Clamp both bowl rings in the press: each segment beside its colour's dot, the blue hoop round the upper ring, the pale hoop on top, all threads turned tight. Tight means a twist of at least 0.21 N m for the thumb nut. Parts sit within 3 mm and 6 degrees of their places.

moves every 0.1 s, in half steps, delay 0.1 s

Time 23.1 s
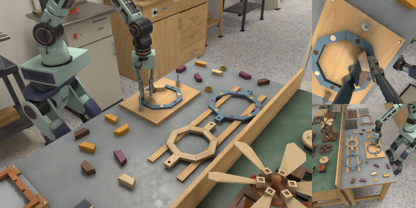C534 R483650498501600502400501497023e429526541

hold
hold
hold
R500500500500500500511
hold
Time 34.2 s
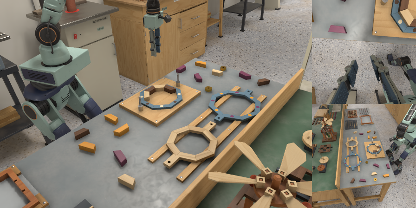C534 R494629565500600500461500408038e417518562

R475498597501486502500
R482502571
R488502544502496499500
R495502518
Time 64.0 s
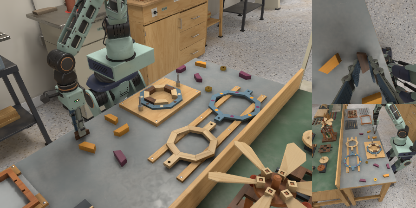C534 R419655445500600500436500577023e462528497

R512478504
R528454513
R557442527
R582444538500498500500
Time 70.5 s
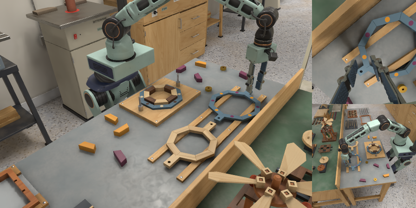C534 R595644487499600500409500459038e524548530

R500524497
R498548496
R497556498
R498544499498500499500
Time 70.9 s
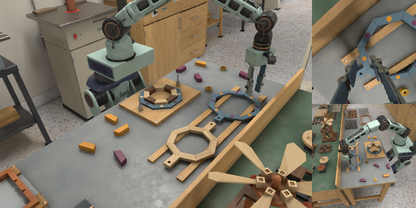C534 R595649487500600500409500458038e524550529

R498524499
R500510500
hold
R500498500500500500471
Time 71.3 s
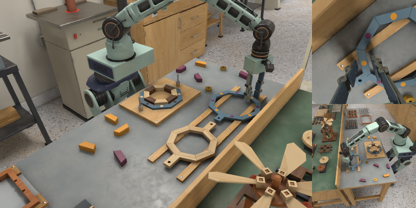C534 R595655487500600500409500458038e525552529

R500498500
hold
hold
hold
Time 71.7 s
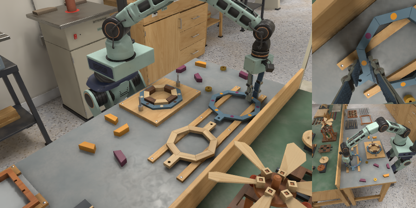C534 R595655487500600500409500458020e525552529

hold
hold
hold
R492476501
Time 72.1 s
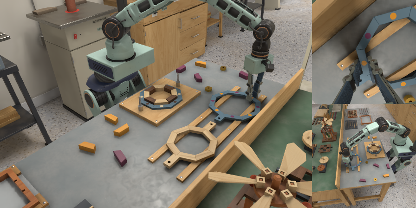C534 R595655487500600500409500458019e525552529

R479450505
R451434513
R422432522e442412534
R400440528
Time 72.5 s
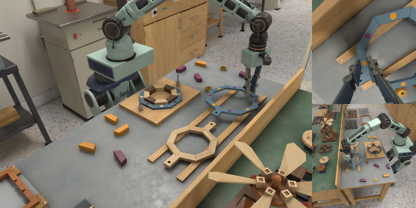C534 R590646488501600500409501458019e520543531

R393452531
R389464530
R387468531
R386470533
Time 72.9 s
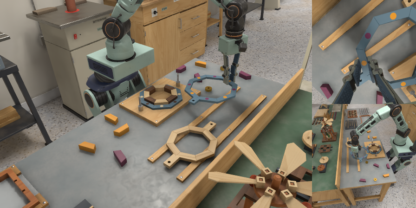C534 R567636494502600499409501458019e503524539

R385470532
R385472532502500504500
R386478530
R386488530
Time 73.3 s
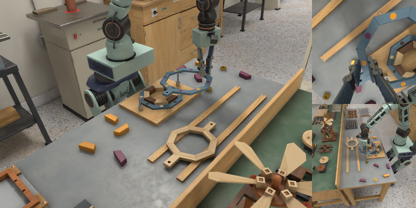C534 R543630501502600499409501458019e482512545

R394498529
R423516520
R454528511
R481522506
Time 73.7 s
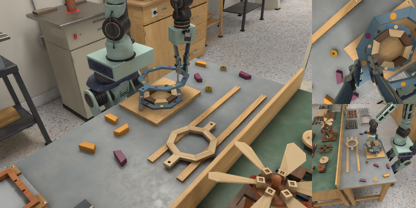C534 R521629507501600500409501458019e464507549

hold
hold
hold
R500508500
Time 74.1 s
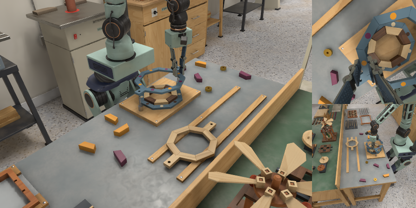C534 R519632508500600500409500459019e465507549

R498516499499502502500
R498518499
R500514500
R499512502
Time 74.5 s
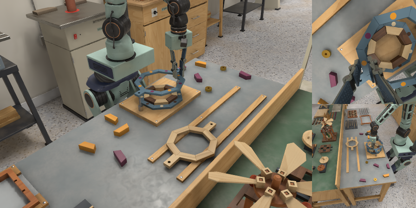C534 R518635508499600500409499459019e467507548

R500512500
R500512500
R500510500
hold
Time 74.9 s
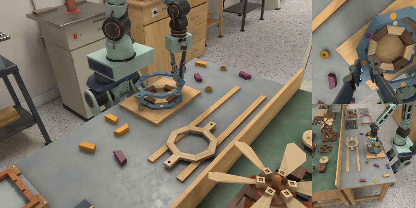C534 R518638508499600500409499459019e469508548

hold
hold
R500514500
R500526500
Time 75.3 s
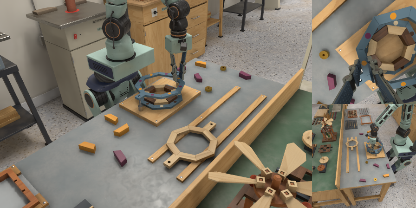C534 R518639508500600500409499459019e469508547

R500532500
R500530500
R500528500
R500524500
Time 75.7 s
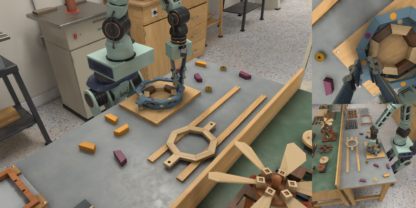C534 R518646508499600500409499459019e475509546

R500514500
R500504500
hold
hold
R500502500498500499512
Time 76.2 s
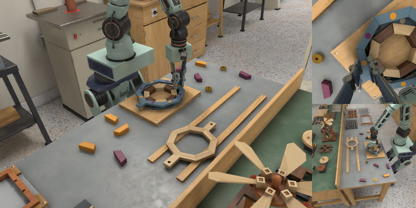C534 R518648508499600500409499459019e477510544

hold
R500500500
hold
R502486501
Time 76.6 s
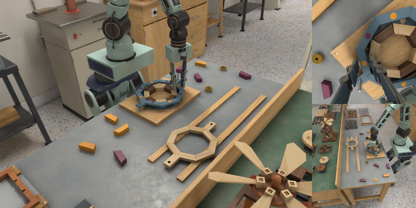C534 R519648508500600499409499459032e477510545

R502462501
R508432503500500500506
R518406506500498500500
R535400513
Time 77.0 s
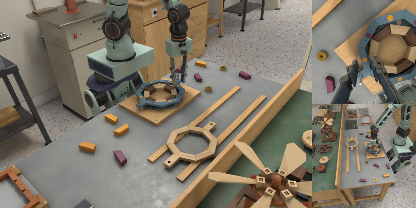C534 R519640508500600499409500459034e471508547

R559406521502496501500
R582432531502496501500
R600468539502496501500
R608502542502496501500
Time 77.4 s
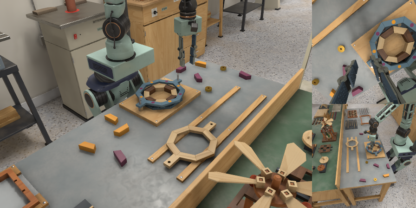C534 R531621512500600499410500457037e465507550

R609524541500494500500
R608536542501494498500
R608540542501494498500e594536507
R608542542
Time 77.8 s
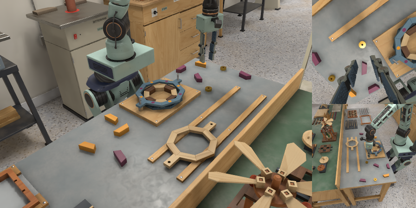C534 R554624521499600500411499454037e483512549

R610542543500496497500
R606542541500494497500
R606544541
R606544541501496496500
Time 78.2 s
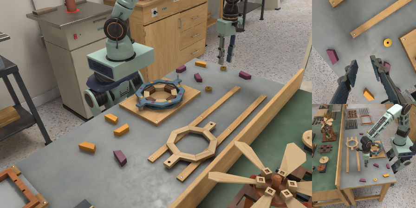C534 R577632530499600500413499450037e503522552

R603544539501496496500
R587540534
R565534526501498498500
R539522514
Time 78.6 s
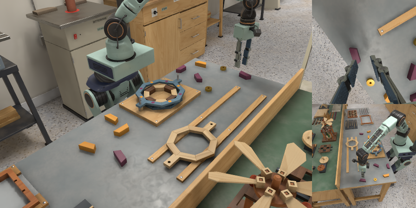C534 R598641539499600500414499448037e519536553

R516510505
hold
hold
hold
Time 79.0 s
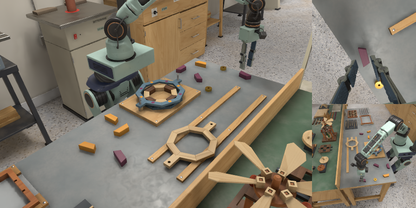C534 R603644541499600500415500448037e523541554

R498522499498498499500
R497544498
R498552499
R501542498
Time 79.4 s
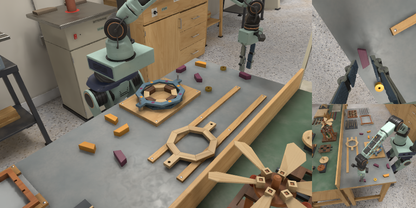C534 R602649541500600500415500447037e524542554

R500524500
hold
hold
R500498500500500500474
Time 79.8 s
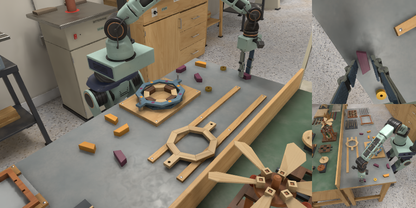C534 R603655540500600500415500447037e526545554

hold
hold
hold
hold
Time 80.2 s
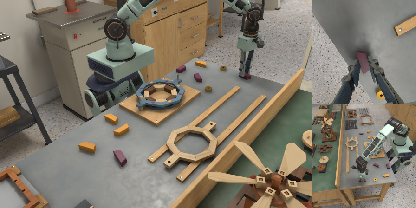C534 R603654540500600500415500447023e526545554

hold
hold
hold
R483484490
